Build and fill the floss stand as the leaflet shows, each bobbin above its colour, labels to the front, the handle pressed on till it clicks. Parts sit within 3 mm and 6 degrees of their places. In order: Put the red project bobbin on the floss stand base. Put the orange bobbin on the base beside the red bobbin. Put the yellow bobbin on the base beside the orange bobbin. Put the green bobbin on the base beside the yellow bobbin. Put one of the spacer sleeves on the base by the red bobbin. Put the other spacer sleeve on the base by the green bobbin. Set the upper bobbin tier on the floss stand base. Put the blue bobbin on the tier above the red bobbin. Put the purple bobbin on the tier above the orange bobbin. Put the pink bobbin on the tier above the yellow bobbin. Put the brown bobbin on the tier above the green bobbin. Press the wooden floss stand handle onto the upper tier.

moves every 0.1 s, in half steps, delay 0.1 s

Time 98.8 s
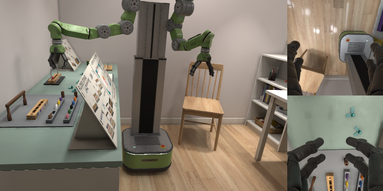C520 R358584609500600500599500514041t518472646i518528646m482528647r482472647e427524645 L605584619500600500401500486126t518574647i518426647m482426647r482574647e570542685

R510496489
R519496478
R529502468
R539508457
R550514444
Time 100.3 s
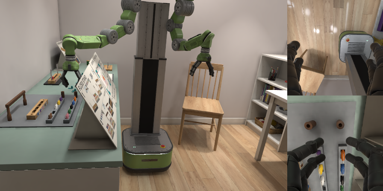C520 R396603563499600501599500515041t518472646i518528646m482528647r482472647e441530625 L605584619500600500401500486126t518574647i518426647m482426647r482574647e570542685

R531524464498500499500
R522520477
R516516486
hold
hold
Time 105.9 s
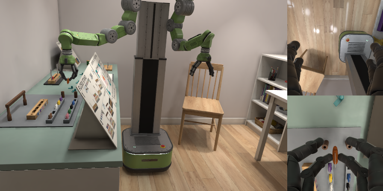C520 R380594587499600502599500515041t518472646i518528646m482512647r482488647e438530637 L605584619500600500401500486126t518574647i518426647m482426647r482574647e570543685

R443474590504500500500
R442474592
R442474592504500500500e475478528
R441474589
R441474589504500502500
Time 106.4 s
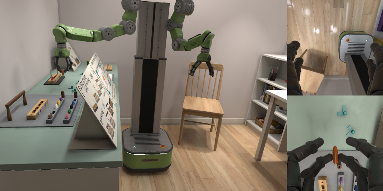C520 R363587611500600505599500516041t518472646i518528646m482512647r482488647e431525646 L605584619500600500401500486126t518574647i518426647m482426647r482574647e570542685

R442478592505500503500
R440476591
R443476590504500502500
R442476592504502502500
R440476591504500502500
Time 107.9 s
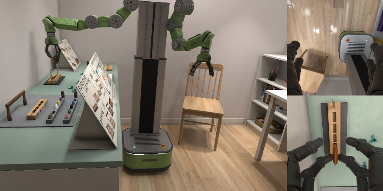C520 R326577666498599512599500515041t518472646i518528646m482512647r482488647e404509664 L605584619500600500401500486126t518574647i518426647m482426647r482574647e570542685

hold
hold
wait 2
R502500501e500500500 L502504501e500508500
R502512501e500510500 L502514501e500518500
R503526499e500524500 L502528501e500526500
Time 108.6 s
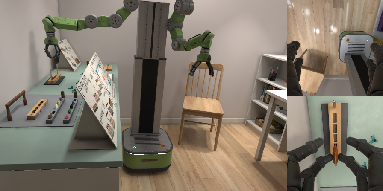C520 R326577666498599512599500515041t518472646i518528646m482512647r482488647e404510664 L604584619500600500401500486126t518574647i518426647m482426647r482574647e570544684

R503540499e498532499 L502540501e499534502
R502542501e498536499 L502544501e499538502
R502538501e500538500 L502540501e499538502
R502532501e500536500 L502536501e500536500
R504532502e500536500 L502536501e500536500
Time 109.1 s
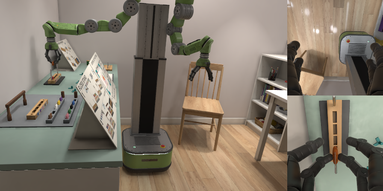C520 R326588666498599512599500515041t518472646i518528646m482512647r482488647e404519664 L604595619500600500401500486126t518574647i518426647m482426647r482574647e570554685

R504534502e500536500 L502536501e500536500
R502536501e500536500 L502536501e500536500
R502534501e498534499 L502534501e500536500
R502532501e500534500 L502536501e500536500
R502532501e500534500 L502534501e500536500
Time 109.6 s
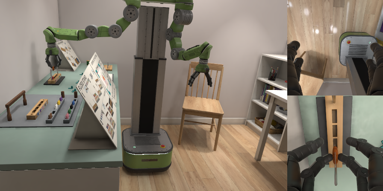C520 R326598666498599512599500515041t518472646i518528646m482512647r482488647e404529664 L604604619500600500401500486126t518574647i518426647m482426647r482574647e570564685

R502532501e500536500 L502534501e500536500
R502534501e500536500 L502536501e500536500
R502530501e500534500 L502534501e500534500
R502520501e500530500 L502522501e503530499
Re500516500 L502508501e500516500
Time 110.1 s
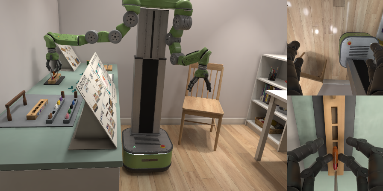C520 R326607666498599512599500515041t518472646i518528646m482512647r482488647e404538664 L604614619500600500401500486126t518574647i518426647m482426647r482574647e570573684

Le500504500
hold
L502502501
hold
R502502501
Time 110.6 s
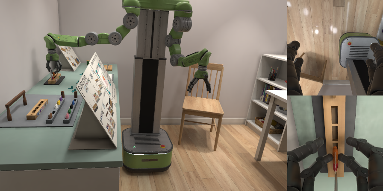C520 R326607666498599512599500515041t518472646i518528646m482512647r482488647e404539664 L605614619500600500401500486126t518574647i518426647m482426647r482574647e570573684

R504506500
R504510500500502500500
R503508499
R503506499
R504506497
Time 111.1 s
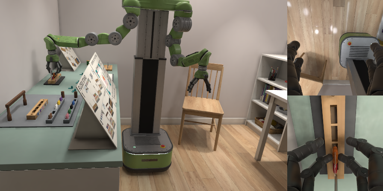C520 R326609665499599512599500514041t518472646i518528646m482512647r482488647e404540664 L605614619500600500401500486126t518574647i518426647m482426647r482574647e570573684

R504506497
hold
hold
R500498500
R500498500
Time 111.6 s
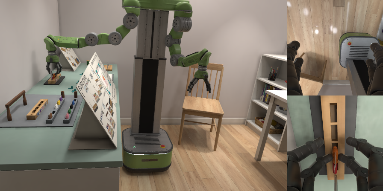C520 R326610665499599512599500514041t518472646i518528646m482512647r482488647e404540664 L605614619500600500401500486126t518574647i518426647m482426647r482574647e570573684

hold
hold
R502500501
R503504504499500502500
R502508505494500499500
R503512508489500499500
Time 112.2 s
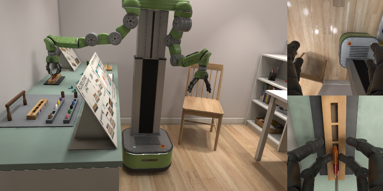C520 R326611665498599510599500514041t518472646i518528646m482512647r482488647e403540664 L605614619500600500401500486126t518574647i518426647m482426647r482574647e570573684

R503518508485500499500
R503522508483500498500
R502518505488500497500
hold
R499512502m500482493r500509497
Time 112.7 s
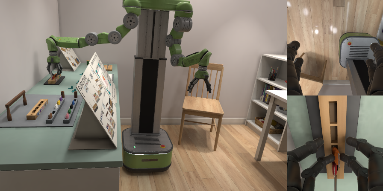C520 R326613666500600499599500515041t518472646i518528646m482516648r482493645e402540668 L605614619500600500401500486126t518574647i518426647m482426647r482574647e571573684

hold
R501508503m500480493r500507498
R501496503r500506499
R499484502
R500478500m500482493r500509497
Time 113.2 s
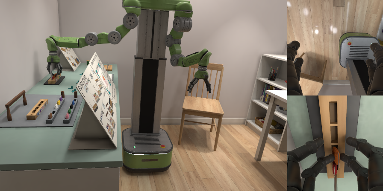C520 R326612666500600499599500514041t518472646i518528646m482513648r482489647e402540668 L605614619500600500401500486126t518574647i518426647m482426647r482574647e570573684

R502474501
R504480502
hold
hold
hold
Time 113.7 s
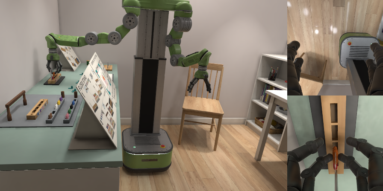C520 R326608666500600500599500514041t518472646i518528646m482512648r482488647e403539668 L605614619500600500401500486126t518574647i518426647m482426647r482574647e570573684

hold
hold
R503498499502500501500
R503496499506500501500
R503498499509500500500
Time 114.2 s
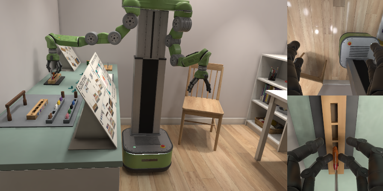C520 R326608666500600501599500514041t518472646i518528646m482512648r482488647e403539667 L605614619500600500401500486126t518574647i518426647m482426647r482574647e570573684

R502498496512500499500
R502498496513500500500
R502496496513500502500
R503498499509500500500
R503498499507500499500
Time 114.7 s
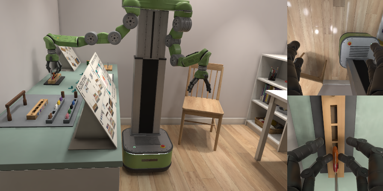C520 R326608666500599512599498514041t518472646i518528646m482512648r482488647e402538664 L605614619500600500401500486126t518574647i518426647m482426647r482574647e570573684

hold
hold
R502498501
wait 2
R504500502
R504504502
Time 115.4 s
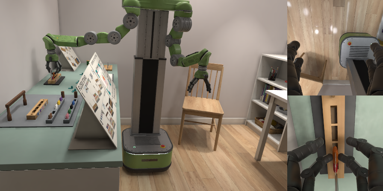C520 R326608665500599513599498514041t518472646i518528646m482512648r482488647e402538663 L605614619500600500401500486126t518574647i518426647m482426647r482574647e570573684

R502504501
R503504499
R504504497499500502500
R504504497
R501502498
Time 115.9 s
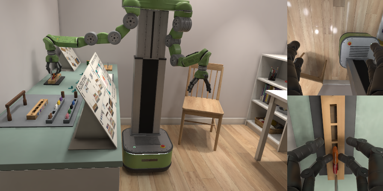C520 R326610665500599513599498514041t518472646i518528646m482512648r482488647e403539663 L605614619500600500401500486126t518574647i518426647m482426647r482574647e570573684

hold
hold
hold
R504500502
R504502502
R502508505496500500500
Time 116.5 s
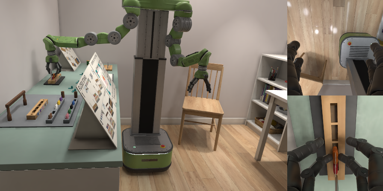C520 R326611665500599513599498514041t518472646i518528646m482512648r482488647e403539663 L605614619500600500401500486126t518574647i518426647m482426647r482574647e570573684

R501512507489500499500
R502514510484500497500
R501514507481500497500
R501508507
hold
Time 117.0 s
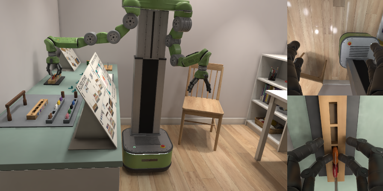C520 R326614666502600502599498514041t518472646i518528646m482512648r482488647e401539667 L604614619500600500401500486126t518574647i518426647m482426647r482574647e570573684

hold
R503498499
hold
hold
Rm500493497r500506498
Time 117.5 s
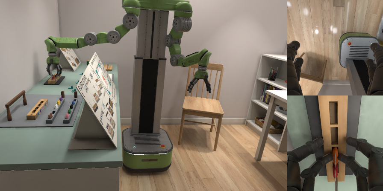C520 R326614666501600502599498514041t518472646i518528646m482512648r482488647e401540667 L605614619500600500401500486126t518574647i518426647m482426647r482574647e570573684

Rm500499500r500501500
Rt500499500i500501500m500501500r500499500
Rt500498500i500502500m500502500r500499500
Rt500497500i500503500m500502499r500498499
Rt500496500i500504500m500503500r500497500
Rm500503500r500496500
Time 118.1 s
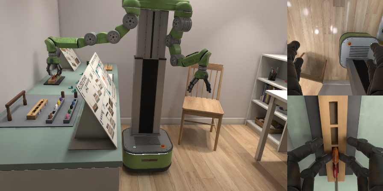C520 R326614666501600502599498514045t518470646i518530647m482514648r482486647e401540667 L605614619500600500401500486126t518574647i518426647m482426647r482574647e570573684

Rt500499500i500501500m500505500r500495500
Rt500502500i500498500m500509499r500491499
R502496501t500503500i500497500m500512499r500488499 L502498501
R502488501t500504500i500496500m500509499r500491499e497486501 L502490501
R502474501e496470500 L502476501e500474500
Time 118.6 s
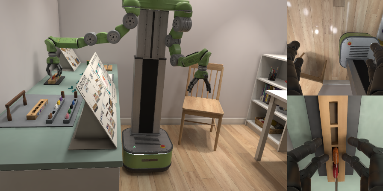C520 R326614666501600502599498514045t518470646i518530647m482525647r482476647e401539667 L605614619500600500401500486126t518574647i518426647m482426647r482574647e570573684

R502458501e497456501 L502462501e499458502
R504448502e497448501 L502452501e499448502
R504440502e500446500 L502444501e500444500
R504440502e500448500 L502440501e501446498
R503446499e497450501 L502446501e500450500
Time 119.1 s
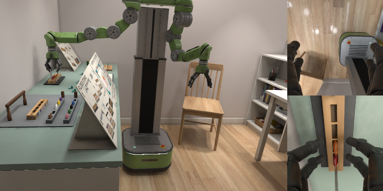C520 R326601666501600502599499514040t518472646i518528646m482528646r482472646e401526667 L605601619500600500401500486126t518574647i518426647m482426647r482574647e571559684

R503450499e497452501 L502454501e500454500
R502454501e497454501 L502458501e500456500
R502456501e497456501 L502458501e500456500
R502456501e497456501 L502458501e500456500
R502460501e497456501 L502462501e500460500
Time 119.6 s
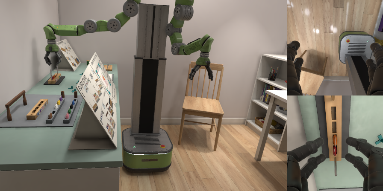C520 R326589666501600502599498514040t518472646i518528646m482528646r482472646e401514667 L604589619500600500401500486126t518574647i518426647m482426647r482574647e571547684

R504474502e496464500 L504476502e499470502
Re497480501 L502490501
hold
hold
hold
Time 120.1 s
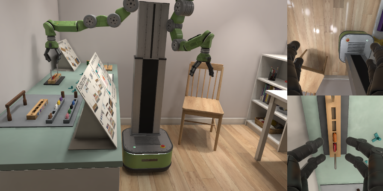C520 R326585666501600502599498514040t518472646i518528646m482528646r482472646e401509667 L604584619500600500401500486126t518574647i518426647m482426647r482574647e570543685

R502496501
L504500502 B503500500
B512500500
B524500500
B536500500
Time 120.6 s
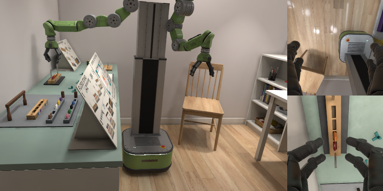C520 R326585663502600501599498514040t518472646i518528646m482528646r482472646e402509663 L605584616500600499401500486126t518574647i518426647m482426647r482574647e571543680

B545500500
B552500500
B555500500
B556500500
B553500500
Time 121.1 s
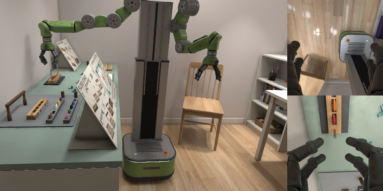C520 R330585634501600502599498514040t518472646i518528646m482528646r482472646e405509635 L609585587500600500401500486126t518574647i518426647m482426647r482574647e575543653

B548500500
B540500500
B530500500
B519500500
hold
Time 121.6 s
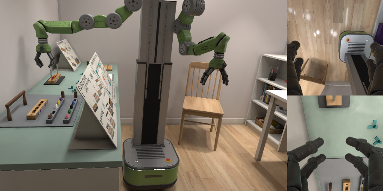C520 R333585614501600502599498514040t518472646i518528646m482528646r482472646e408509616 L612585567500600500401500486126t518574647i518426647m482426647r482574647e577543634

hold
R504498506 B500500500
R508496493500500500500e509512491
R518494473502500501500e518526486
R528496456504500500500e528532480
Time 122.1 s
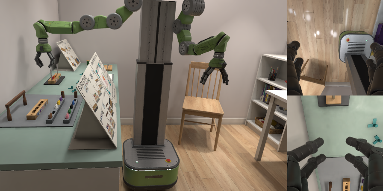C520 R334584613501600502599499514040t518472646i518528646m482528646r482472646e410512615 L612584568500600500401500486126t518574647i518426647m482426647r482574647e578543633

R536502444504500500500
R545510435504500500500
R553514428504500500500
R557516421506498501500
R559520415506498501500
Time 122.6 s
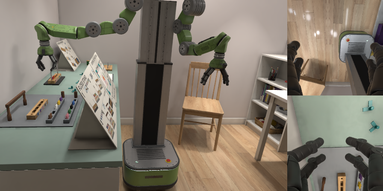C520 R346587595500600507599499515040t518472646i518528646m482528646r482472646e422521606 L612584568500600500401500486126t518574647i518426647m482426647r482574647e578543633

R560522414504500500500
R560522414504500500500
R558524413506500501500
R557524415506500501500
R559524415504500502500
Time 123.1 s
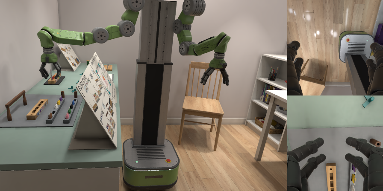C520 R362593571499599513599499515040t518472646i518528646m482528646r482472646e433528596 L612584567500600500401500486126t518574647i518426647m482426647r482574647e578543633

R561526416504500500500
R558528417506498501500
R556526418
R551526427504500502500
R545524435
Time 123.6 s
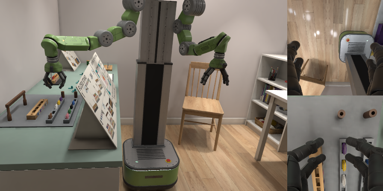C520 R377601549497598518599500515040t518472646i518528646m482528646r482472646e439531585 L612584567500600500401500486126t518574647i518426647m482426647r482574647e578543633

R536520449502500501500
R530518461502500501500
R522516473
R513512482500500500500
R508506493
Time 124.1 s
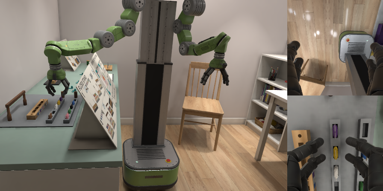C520 R384606539497598520599500515040t518472646i518528646m482528646r482472646e440531579 L612584567500600500401500486126t518574647i518426647m482426647r482574647e578543633

hold
hold
hold
R502512501
R501528498
R501532498
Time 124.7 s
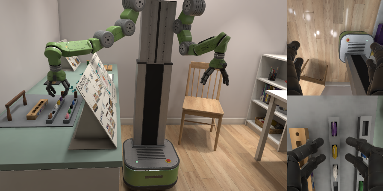C520 R384609539497598520599500515040t518472646i518528646m482528646r482472646e440531578 L612584568500600500401500486126t518574647i518426647m482426647r482574647e578543633

R498526499
R500522500
R501516503
R502506501
hold
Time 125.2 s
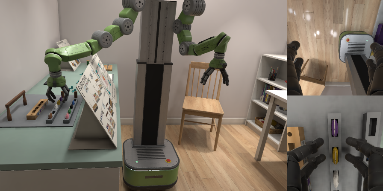C520 R384616538497598520599500515040t518472646i518528646m482528646r482472646e438531577 L612584567500600500401500486126t518574647i518426647m482426647r482574647e578543633

hold
R501498503
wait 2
Rm500491501r500508502
Rm500489500r500511500
Rm500489500r500512500
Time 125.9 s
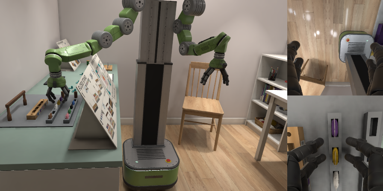C520 R384616538497598520599500515040t518472646i518528646m482522647r482477648e439531577 L612584567500600500401500486126t518574647i518426647m482426647r482574647e578543633

Rm500487498r500514498
Rm500487498r500513497
Rm500488497r500511497
Rm500487497r500513496
Rm500486496r500514496
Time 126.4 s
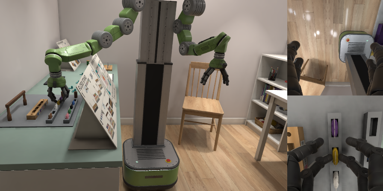C520 R384615538497598520599500515040t518472646i518528646m482512647r482488647e439531577 L612584567500600500401500486126t518574647i518426647m482426647r482574647e578543633

hold
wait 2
R503492504
R503482504
R502468501
R502458501
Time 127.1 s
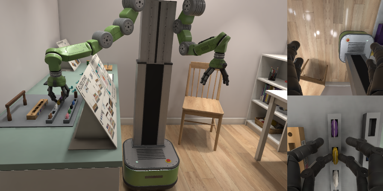C520 R384613538497598520599500515040t518472646i518528646m482512648r482488648e439531578 L612584567500600500401500486126t518574647i518426647m482426647r482574647e578543633

R501456503
R501460503
R501474503
hold
hold
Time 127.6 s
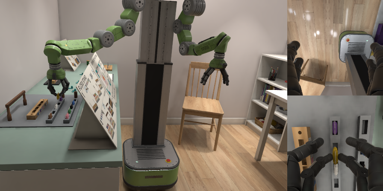C520 R384604538497598520599500515040t518472646i518528646m482512648r482488648e440530579 L612584567500600500401500486126t518574647i518426647m482426647r482574647e578543633

hold
R504484502
R504466502
R503456504
R501456503
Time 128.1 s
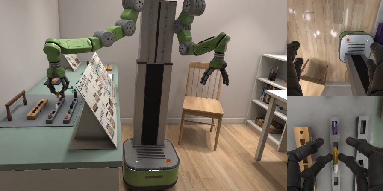C520 R384600538497598520599500515040t518472646i518528646m482512648r482488648e441529579 L612584567500600500401500486126t518574647i518426647m482426647r482574647e578543633

R501464503e499482497
R502472501e497482496 Le500498500
R502484501
hold
hold
